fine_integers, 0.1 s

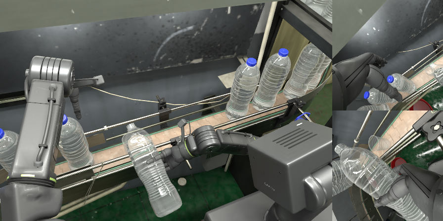R 394 179 1049, -9 100 0, 39 3 -92, 76, tips 13 -2 106, 16 88 104, 2 85 106, -12 85 103, -24 88 85. L 487 330 1312, 0 0 -100, -100 0 0, 81, tips 13 10 103, 18 -89 104, 3 -90 105, -11 -90 102, -24 -88 86. Camera -32 289 1842, 59 -24 -77, -37 -93 0
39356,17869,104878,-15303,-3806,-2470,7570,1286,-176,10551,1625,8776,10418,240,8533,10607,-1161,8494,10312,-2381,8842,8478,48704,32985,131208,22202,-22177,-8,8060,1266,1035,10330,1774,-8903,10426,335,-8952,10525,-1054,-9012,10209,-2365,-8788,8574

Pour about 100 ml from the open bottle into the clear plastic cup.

39341,17915,104954,-15335,-3496,-2171,6059,1986,3024,10551,1521,7224,10737,251,6634,10599,-1143,7499,10467,-2373,8846,8475,48660,32938,131243,22215,-22189,-15,8060,1266,1035,10330,1774,-8903,10426,335,-8952,10525,-1054,-9012,10209,-2365,-8788,8574
